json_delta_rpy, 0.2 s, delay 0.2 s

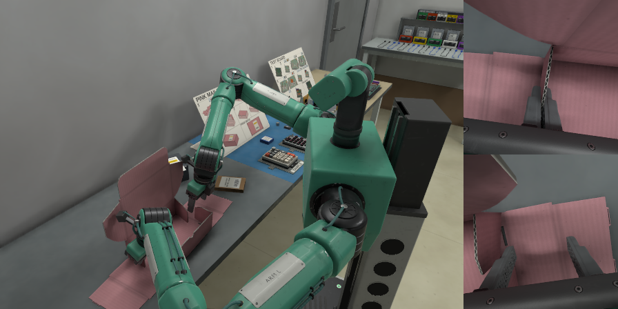R 507 -37 40, 24 -10 -97, -35 -94 1, 70. L 607 236 34, 39 -16 -91, -39 -92 -1, 2. Base. Camera 215 869 812, 15 -84 -52, -98 -18 0

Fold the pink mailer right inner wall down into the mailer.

{"right": {"position": {"x": -1.2, "y": -1.7, "z": 0.7}, "rotation": {"roll": 0.0, "pitch": 0.1, "yaw": 0.0}}, "left": {"grip": 0.00}}
